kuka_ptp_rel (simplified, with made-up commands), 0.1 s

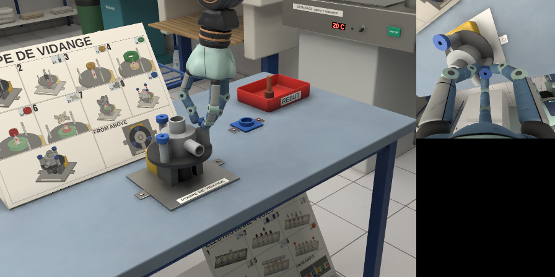R joints -23 23 103 6 40 162, 454 229 128, 7 16 -98, -80 -57 -15, 20, tips 0 -18 147, 14 9 146, -17 8 147. Torso joints 274. Base. Camera -247 751 514, 72 -54 -44, -62 -78 -5

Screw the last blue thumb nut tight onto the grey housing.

PTP_REL {A1 -0.04, A2 -0.02, A3 0.12, A4 -0.10, A5 -0.21, A6 0.36}
GRIP(4.7)
SET_index({index_x 1.0, index_y -0.8, index_z -0.2})
